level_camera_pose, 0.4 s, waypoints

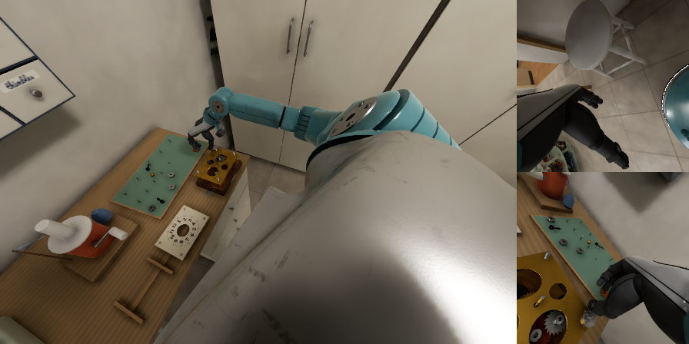R -213 512 466, 0 100 0, -100 0 8, 31, tips 18 26 124, 24 72 126, 6 73 125. L -203 752 -303, 58 77 -27, 81 -51 28, 96, tips 15 12 123, 21 -106 124, 4 -106 125. Base. Camera 1363, 0 83 56, 100 0 0
R447628366500600500400500508031t500500500i500500500m500500500 L449688174558577473581449528096t500500500i500500500m500500500 B500500500

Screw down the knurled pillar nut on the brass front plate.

R450628370499600500400499508035t496496500i501501500
